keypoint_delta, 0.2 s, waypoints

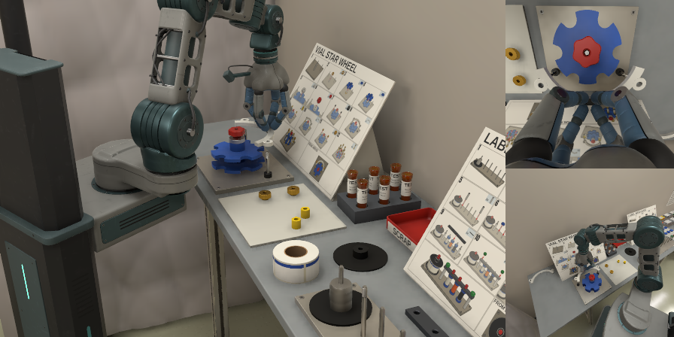R 19 569 1591, 1 100 1, 44 -1 90, 13, tips 0 -16 157, 16 0 156, 0 16 157, -16 0 157. Base. Camera 687, -1 40 92, 100 4 0

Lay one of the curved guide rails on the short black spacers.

R501506497504499509492500485t500508496i487500493m500486493r513500493 B500500500
